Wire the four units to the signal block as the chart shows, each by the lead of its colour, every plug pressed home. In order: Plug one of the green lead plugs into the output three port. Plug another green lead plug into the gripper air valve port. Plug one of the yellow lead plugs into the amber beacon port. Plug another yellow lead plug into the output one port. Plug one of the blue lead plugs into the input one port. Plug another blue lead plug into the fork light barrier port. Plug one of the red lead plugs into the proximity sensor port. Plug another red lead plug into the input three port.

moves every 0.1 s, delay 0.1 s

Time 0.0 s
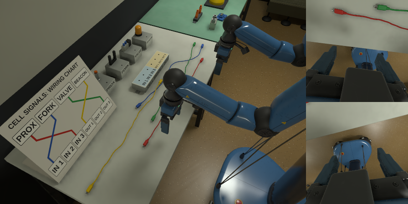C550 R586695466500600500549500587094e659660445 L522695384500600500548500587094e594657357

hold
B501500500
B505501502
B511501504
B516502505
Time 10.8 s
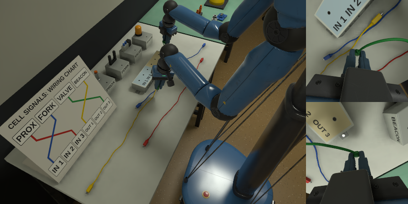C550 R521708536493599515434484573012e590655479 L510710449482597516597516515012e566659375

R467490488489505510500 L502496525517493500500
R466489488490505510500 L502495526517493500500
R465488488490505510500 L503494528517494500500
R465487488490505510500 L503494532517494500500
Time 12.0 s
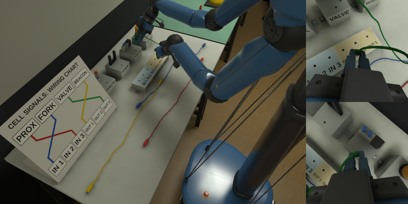C550 R480699522451585479458498591012e574645488 L512701500474577558592500540012e562654390

R499509500497501503500 L501499540495502500500
R501505499 L501507529500501500500
L500514517504499500500
L500514507505498500500
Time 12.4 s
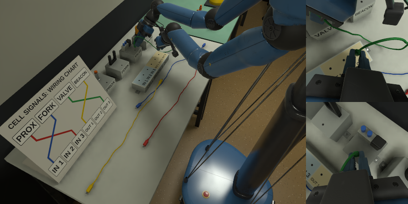C550 R479702522448582476459500591012e574644489 L512703515475580555592502539012e557643409

L500509501504498500500
L501505499503499500500
hold
hold
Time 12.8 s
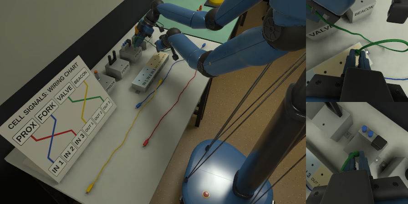C550 R480702522448582477459500591012e574645489 L512706516474576559591500541012e557643410

hold
R499503500 L499504499
R499507500 L498508498
R499508500 L499508499
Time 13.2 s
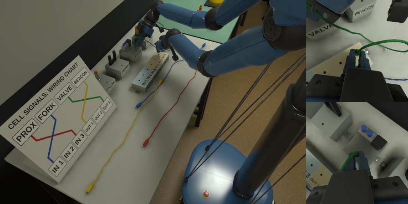C550 R479703522448582476459500591012e574644489 L512708516474576559591500541012e557642410

R500507500 L500507500
R500507500 L500507500
R500507500 L500508499
R500509500 L500510499499500500500
